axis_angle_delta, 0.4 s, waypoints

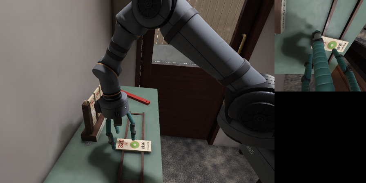R 522 -172 55, -15 -1 -99, -47 -88 8, 82. Camera 446 254 515, 5 -88 -48, -100 -8 5

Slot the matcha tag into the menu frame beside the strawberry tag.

position: -0.1 0.0 -2.2; rotation: 0.63 -0.77 -0.13 0.1
